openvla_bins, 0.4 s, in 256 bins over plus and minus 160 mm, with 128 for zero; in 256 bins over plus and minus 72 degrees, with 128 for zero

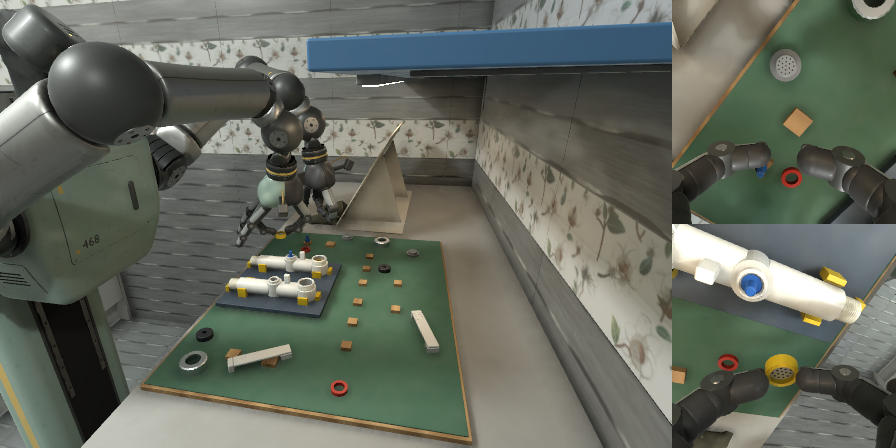R -123 22 788, -11 81 57, -96 5 -26, 17, tips 0 -19 129, 23 87 141, 0 15 131, -23 83 142. L -21 -14 896, 17 91 39, 40 30 -87, 16, tips 0 18 129, 23 -102 129, 0 -16 131, -23 -103 129. Base. Camera 397, -2 -93 -37

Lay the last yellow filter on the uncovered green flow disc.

163 157 53 128 108 120 3 128 128 128 128 126 129 128 128 128 128 128 128 108 138 130 119 70 112 33 128 128 128 128 128 128 128 128 128 128 128 128 128 128 128
